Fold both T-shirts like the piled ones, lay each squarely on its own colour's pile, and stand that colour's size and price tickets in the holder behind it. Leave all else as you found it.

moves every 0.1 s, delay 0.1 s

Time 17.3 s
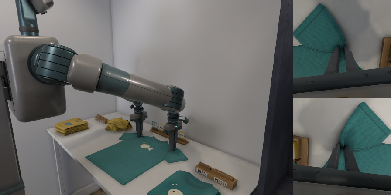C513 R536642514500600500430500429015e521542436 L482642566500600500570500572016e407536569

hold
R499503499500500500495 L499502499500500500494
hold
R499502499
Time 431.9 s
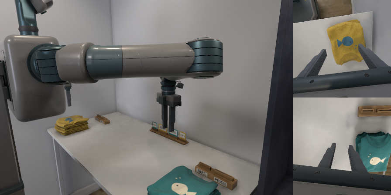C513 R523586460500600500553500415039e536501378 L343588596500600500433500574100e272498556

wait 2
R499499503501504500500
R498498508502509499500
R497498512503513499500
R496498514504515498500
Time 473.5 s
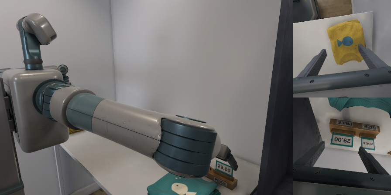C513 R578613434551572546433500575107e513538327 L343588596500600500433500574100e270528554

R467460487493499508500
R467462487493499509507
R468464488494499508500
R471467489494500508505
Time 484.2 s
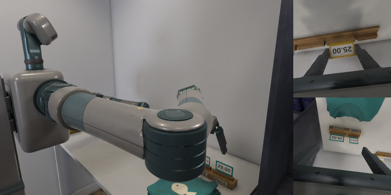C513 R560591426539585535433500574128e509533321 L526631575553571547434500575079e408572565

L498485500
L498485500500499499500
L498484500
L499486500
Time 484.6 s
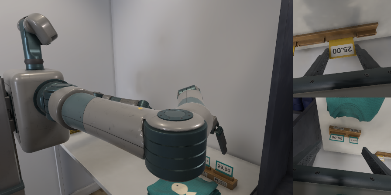C513 R560591426539585535433500574128e509533321 L526626575553570547433500575079e408571566

L499487500
L499491500
hold
hold
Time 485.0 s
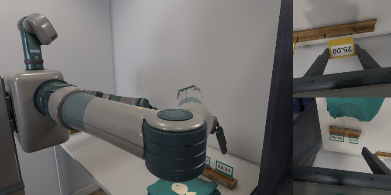C513 R560591426539585535433500574128e509533321 L526623575553570547433500574079e409569566

hold
hold
L495496499
L492493498
L488489497
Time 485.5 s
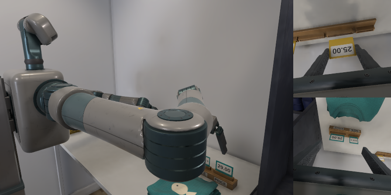C513 R560591426539585535433500574128e509533321 L525622575553570548433500574079e408569567

L486486496
L483483494499501501500
L480482494
L475483500e483490515
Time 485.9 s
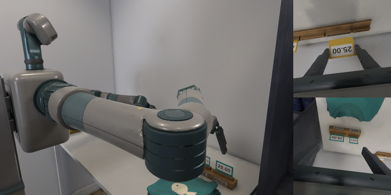C513 R560591426539585535433500574128e509533321 L520617573553571547434500575079e405567570

L470488509
L466491516
L463493522
L460492525
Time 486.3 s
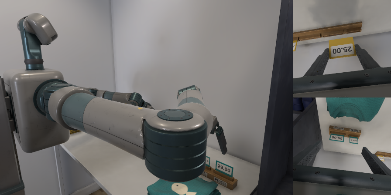C513 R560591426539585535433500574128e509533321 L511614576553571546434500575079e396565575

L457492526
L454492528e454493522
L452492529e452491521
L450491531e449490520
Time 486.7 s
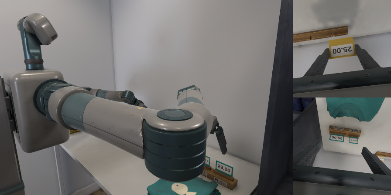C513 R560591426539585535433500574128e509533321 L498612584553571547434500575079e382564582

L449491532e447490518
L447492533e445489516
L445493534e442489514
L444494536e439487512
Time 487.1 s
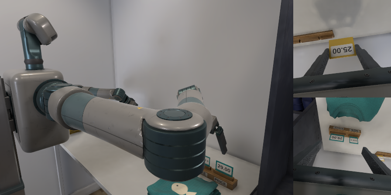C513 R560591426539585535433500574128e509533321 L481610594553571547434500575079e364560587

L444496537
L444498538
L443499538
L443499538
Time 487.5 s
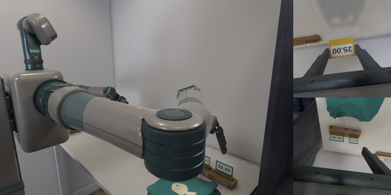C513 R560591426539585535433500574128e509533321 L461609607553571546434500575079e344557588

L443499538e441484498
L444499538
L445499537
L446499536
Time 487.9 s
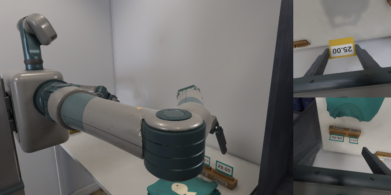C513 R560590426539585535433500574128e509534321 L446609616553571547434500575079e325552586

L447499536
L448499535
L450499534
L452499532
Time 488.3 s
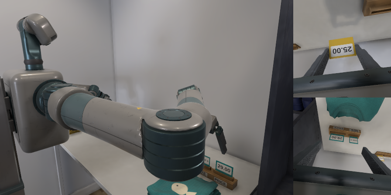C513 R560590426539585535433500574128e509534321 L429609627553571546434500575079e311548582

L454500530
L458502529
L461505527e478488491
L464507526
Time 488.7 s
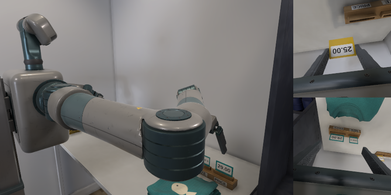C513 R560590426539585535433500574128e509534321 L414610637553571546434500575079e301544578

L467508524
L470507521
L473508518
L481511513
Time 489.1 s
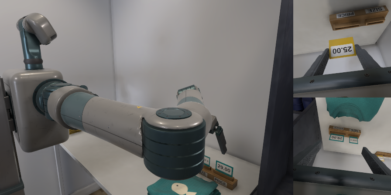C513 R560590426539585535433500574128e509533321 L405613643553571546434500575079e296542576

L487515509
L493516504
L496514502
L497509501
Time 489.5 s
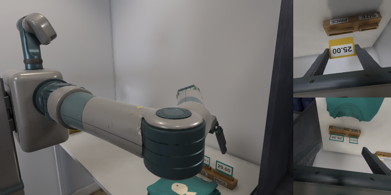C513 R560590426539585535433500574128e509533321 L402617645553571546434500575079e296542575

hold
hold
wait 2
L499501499
L499503499
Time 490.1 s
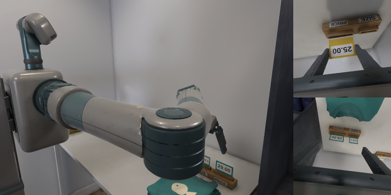C513 R560590426539585535433500574128e509533321 L402619645553571547434500575079e296543576

L499505499
L500506499
hold
hold
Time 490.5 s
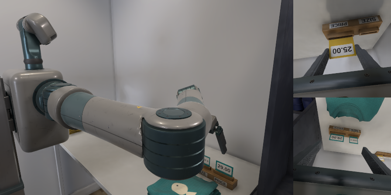C513 R560590426539585535433500574128e509533321 L402621645553571546434500575079e296543576

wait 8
L499500499
hold
L499501499
hold
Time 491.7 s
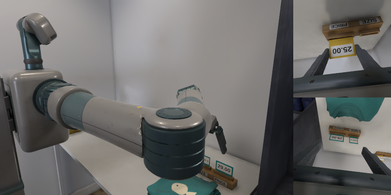C513 R560590426539585535433500574128e509533321 L402621645553571547434500575079e296543576

L500501500
L500501500
L500501499
L499502499
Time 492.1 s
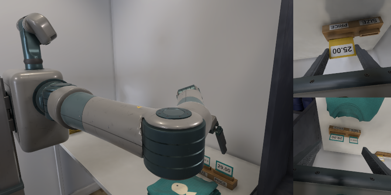C513 R560590426539585535433500574128e509533321 L402622645553571547434500575079e296544576

L499502499
L499503499
L500504499
L500504499
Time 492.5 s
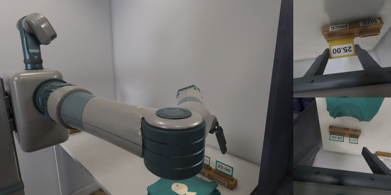C513 R560590426539585535433500574128e509533321 L402623645553571547434500575079e297544576

L500504499
L499503499
L499503499
L499503499
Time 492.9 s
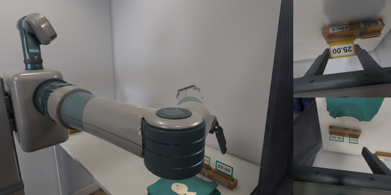C513 R560590426539585535433500574128e509533321 L402624645553571547434500575079e297545576

L499503499
hold
L499502499
hold
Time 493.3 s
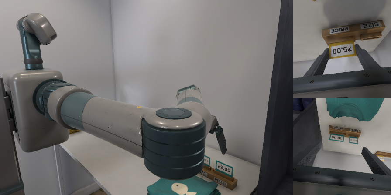C513 R560590426539585535433500574128e509533321 L402626645553571547434500575079e297545576

hold
hold
L500501499499500500512
hold
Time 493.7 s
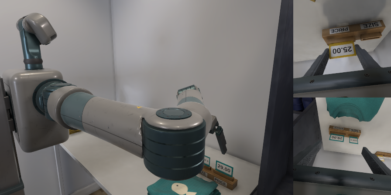C513 R560590426539585535433500574128e509533321 L402626645553571547434500575080e297545576

L500500500
hold
hold
hold
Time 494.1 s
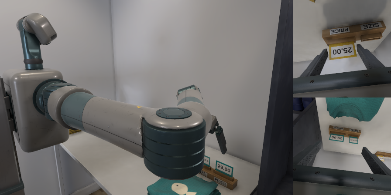C513 R560590426539585535433500574128e509533321 L402626645553571546434500575091e298545576

hold
hold
hold
L496491497
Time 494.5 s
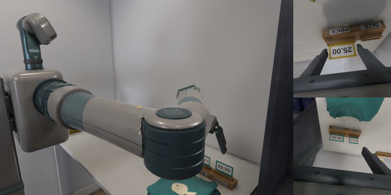C513 R560590426539585535433500574128e509533321 L402626645553571546434500575091e298545576

L493482494
L491474492501500499500
L490471490
L489470491
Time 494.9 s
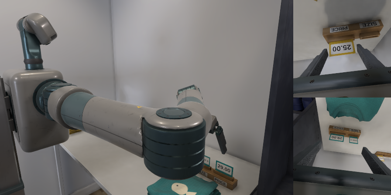C513 R560590426539585535433500574128e509533321 L400621644553571547434500575091e294542574

L491472491
L493480494
L496489496
hold
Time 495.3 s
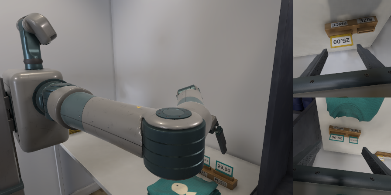C513 R560590426539585535433500574128e509533321 L398613641553570547434500575091e290539572

hold
L499499499
hold
L500499498
L506497495
L512495491500500500497
